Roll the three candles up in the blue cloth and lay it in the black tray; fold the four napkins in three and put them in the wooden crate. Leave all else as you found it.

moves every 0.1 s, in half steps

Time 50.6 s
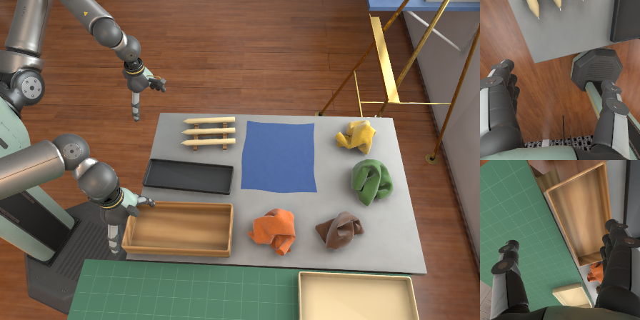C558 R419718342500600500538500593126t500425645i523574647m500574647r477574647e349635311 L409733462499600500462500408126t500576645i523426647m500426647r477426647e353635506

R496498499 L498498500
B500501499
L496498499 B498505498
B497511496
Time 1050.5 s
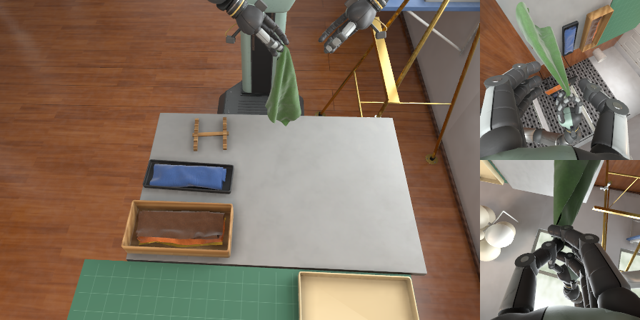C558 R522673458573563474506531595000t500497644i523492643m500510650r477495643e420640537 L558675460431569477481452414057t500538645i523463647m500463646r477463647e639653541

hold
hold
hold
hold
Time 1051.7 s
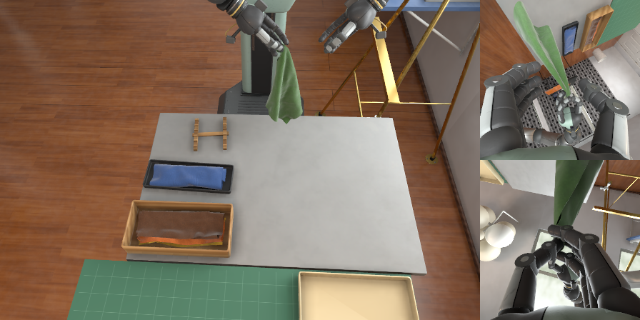C558 R522673458573563474506531595000t500497644i523492643m500510650r477495643e420640537 L558675460431569477481452414057t500538645i523463647m500463646r477463647e639653541

hold
hold
hold
hold
hold
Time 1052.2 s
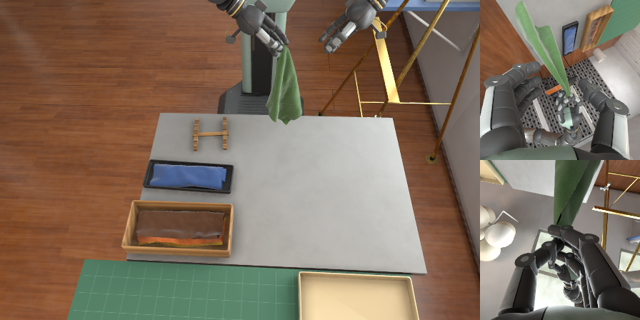C558 R522673458573563474506531595000t500497644i523492643m500510650r477495643e420640537 L558675460431569477481452414057t500538645i523463647m500463646r477463647e639653541

hold
hold
hold
hold
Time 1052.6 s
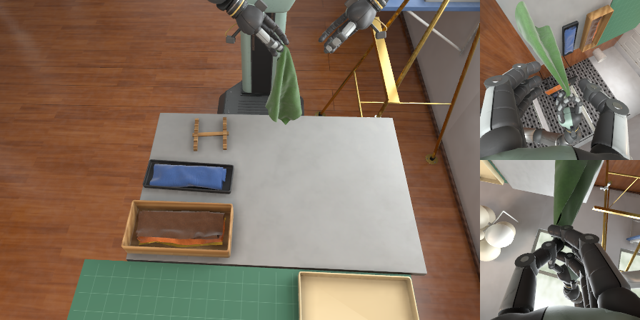C558 R522673458573563474506531595000t500497644i523492643m500510650r477495643e420640537 L558675460431569477481452414057t500538645i523463647m500463646r477463647e639653541

hold
hold
hold
R496498502504504500500 L498502502500500502500
R494498502508508499500 L498506502502500504500t500499500i500501500r500501500
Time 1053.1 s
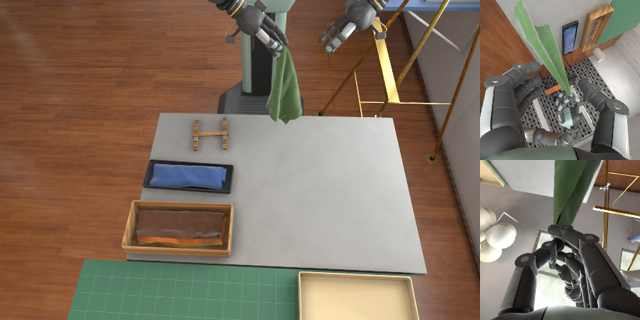C558 R522673458573564474508530595000t500497644i523492643m500510650r477495643e420640537 L558675460431569477481452414057t500538645i523463647m500463646r477463647e639654541

R492496503512512497500 L500512500504500506500
R490496503516516497500 L500514500505500508500
R488496501518520497500 L500518500505500510500m500501500
R488494501520520496500 L500520498507500509500t500499500i500501500r500501500
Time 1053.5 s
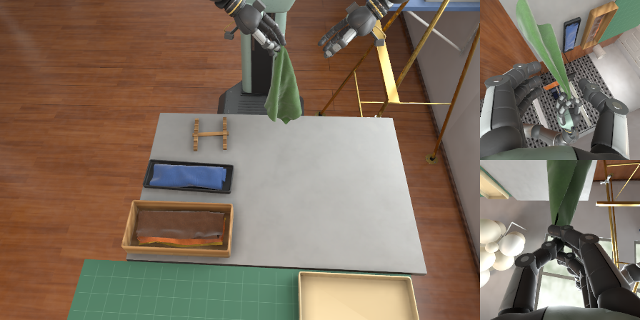C558 R520673457571565473521517596000t500497644i523492643m500510650r477495643e419640537 L558679459427565480485455412056t500538645i523464647m500464646r477464647e641657541

R486494501522520494500 L500522498507500511500
R486496501522522494500 L498522498507500511500t500498500i500501500m500502500r500502500
R486496503520522496500 L498522498507500509500t500496499i500502500r500502499
R486494503520522496500e504494502 L498520498507500509500t500498500m500501500
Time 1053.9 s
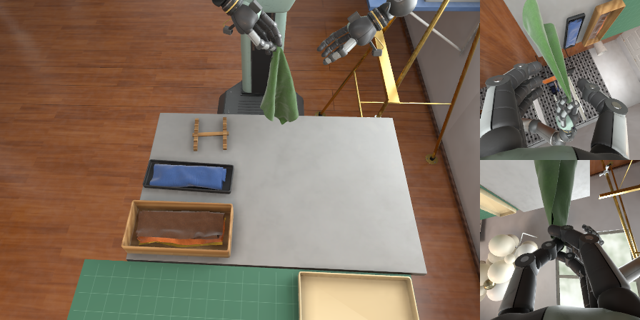C558 R517672457569567472537501593000t500497644i523492643m500510650r477495643e419641537 L558684458422560483488459410053t500536645i523465647m500465646r477466647e642662540

R486492503520522494500e502494502 L496520500507500511500m500501500r500501500
R488494503520522494500 L496522500507500511500i500501500m500501500
R488496501520522494500 L496522498507500511500
R486496501520522496500 L496522496507500511500t500499500i500501500m500502500r500501500
